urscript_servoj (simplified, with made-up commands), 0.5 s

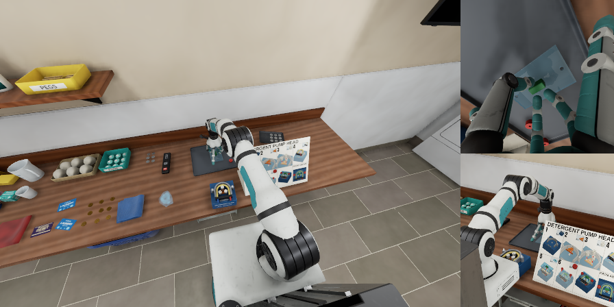R joints -10 72 51 0 57 97, 759 121 36, 0 0 -100, 4 -100 0, 25, tips 0 -21 147, 112 -37 130, 12 16 147, -12 17 146, -111 -36 131. Torso joints 766. Base. Camera 20 171 881, 63 -14 -76, -21 -98 0
servoj([-0.1699, 1.2557, 0.8948, -0.0004, 0.9887, 1.6984])
rq_move(215)
set_thumb([0.000, -0.021, 0.147])
set_index([0.112, -0.037, 0.130])
set_middle([0.012, 0.016, 0.147])
set_ring([-0.012, 0.017, 0.146])
set_little([-0.111, -0.036, 0.131])
set_torso([0.766])
set_base([0.000, 0.000, 0.0000])

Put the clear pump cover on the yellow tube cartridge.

servoj([-0.1701, 1.2723, 0.8867, -0.0004, 0.9778, 1.6987])
rq_move(255)
set_thumb([0.000, -0.011, 0.147])
set_index([0.113, -0.037, 0.129])
set_middle([0.007, 0.008, 0.147])
set_ring([-0.007, 0.010, 0.147])
set_little([-0.113, -0.037, 0.129])
set_base([0.000, 0.000, -0.0003])
